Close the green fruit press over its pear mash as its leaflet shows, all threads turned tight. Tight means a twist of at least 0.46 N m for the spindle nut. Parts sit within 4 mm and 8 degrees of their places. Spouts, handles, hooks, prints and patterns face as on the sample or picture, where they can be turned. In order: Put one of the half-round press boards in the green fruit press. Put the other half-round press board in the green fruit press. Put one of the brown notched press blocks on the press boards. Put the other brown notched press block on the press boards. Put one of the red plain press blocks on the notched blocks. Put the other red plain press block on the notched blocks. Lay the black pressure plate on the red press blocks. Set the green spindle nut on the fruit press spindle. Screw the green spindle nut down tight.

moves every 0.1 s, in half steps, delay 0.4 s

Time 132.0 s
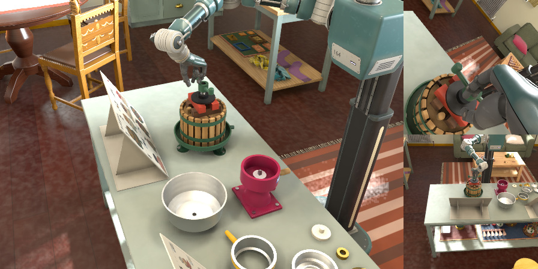C537 R493671558501600500573499569018t515533624i523560625m507573625r490540566l478539559e535599599

R567510553500494498500m500492500r500500501
R589504547500496498500i501502501m500491501l500500501
R606504535t501508497i499496498m500497499r500500499l500500499
R610502497500496500500t502519493i498491497m499495497r500500497l500500497
R601502453t502520492i498491496m499495496
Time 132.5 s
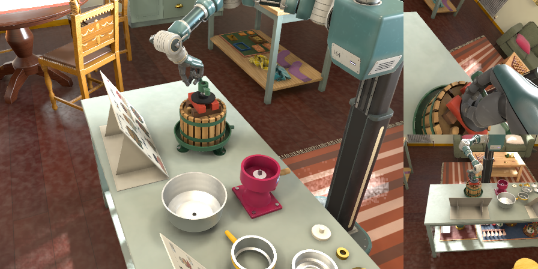C537 R493677570500600499573500568007t515539623i523556625m506566624r490540566l479539559e537601605

R573502415t502512495m500497498r500500497l501500497e465512414
R537502396t501502499i500497498m500503501r500500497e456512377
R493502398t500493503i501501501m501507503r500500497l501501498
R459504409500498498500t500492503i501501501r500500497l500500498
R435504441500496496500t497489503i500502501m500499502r500500505l500499505
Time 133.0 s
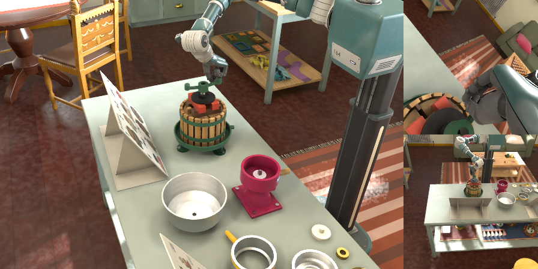C537 R515677570499600499573501569000t515548621i523554624m506556622r490540563l479539557e542600620

R424506467500492496500m500497501
R428510505m500496500l500500504
R441508551502490496500m500497500
R471504596500492498500t500499500
R509502612500494498500
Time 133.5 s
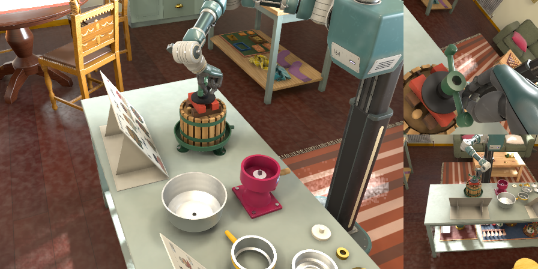C537 R506677551501600499573500568001t519544622i524558626m506561625r491540563l479539557e535601600

R555504601500494500500
R587502577500496500500e509504542
R610502533502496500500e508502524
R612502493e498506496
R599502447e481508452
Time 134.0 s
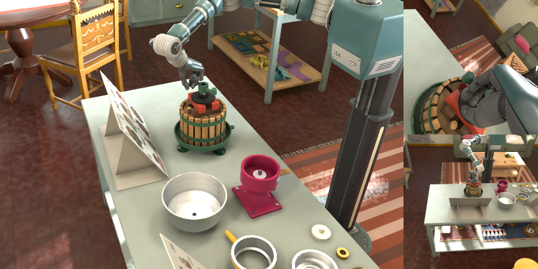C537 R492678568501600499574500568006t515536624i524557626m506556625r490540566l479539559e536602603

R573502417500498498500
R531502398
R493502396t498500501
R455504413500498498500t498499501
R433504439500494498500
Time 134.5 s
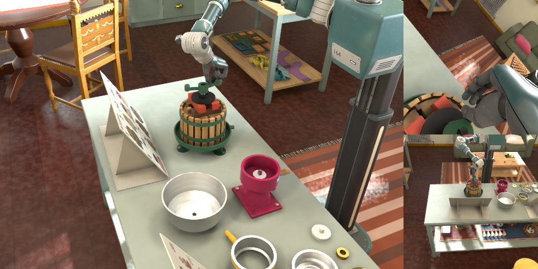C537 R515678570500600500573500569006t517536624i524557626m506557625r490540566l479539559e542600619

R420504483500494498500
R426504521500492496500
R447506563
R477506588
R519506600502492498500t501500500
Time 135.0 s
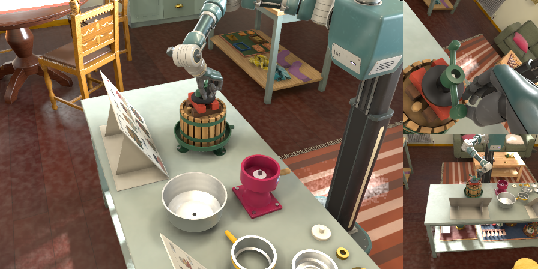C537 R505679549501600500572499570005t514537625i524557626m506557625r490540566l479539559e535601598

R557504597502494500500e506506536
R591502569500496500500
R610502535500496500500m501503501
R612504489
R601504449
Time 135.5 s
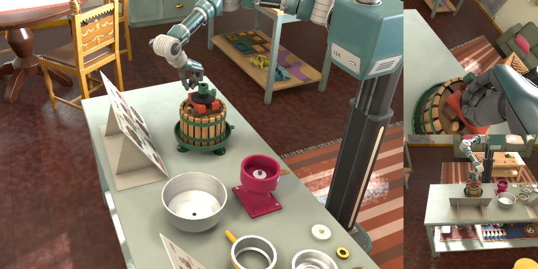C537 R492679569501600500573500568005t515536625i524557626m506556624r490540566l479539559e536603603

R569502413
R533502396
R489502396t498499500m499500500
R457504411500498500500e466524356
R431504445500496498500t496497500
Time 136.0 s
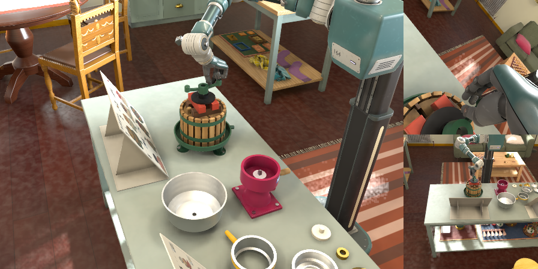C537 R515679570500600500572500569005t517537625i524557626m507558625r490540566l479539559e542600619

R420504481500494498500t499499500
R428504527500492496500
R447504561
R481504592
R519506600500492498500
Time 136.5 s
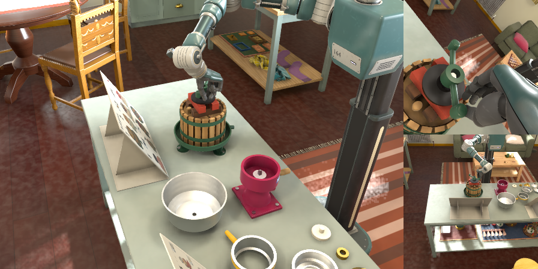C537 R508680549501600500572499569006t515537624i524557626m506558625r490540566l479539559e535601597

R561506595500494498500m501503501
R589504573500496500500
R610502531502496500500e506504520
R612502489500498500500
R597502443
